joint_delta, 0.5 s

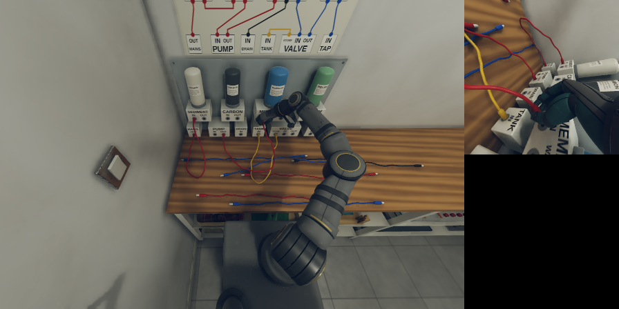R joints 47 75 85 63 -42 61 -90, 638 -3 1004, 44 -1 -90, 3 100 0, 10, tips 12 28 104, 20 50 105, 5 51 105. Torso joints 572. Base. Head 0 52. Camera 15 158 1537, 61 0 -79, 0 -100 0

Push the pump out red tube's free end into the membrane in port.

R467507497444503527483490t503515495i499491497m500493497 B500500500
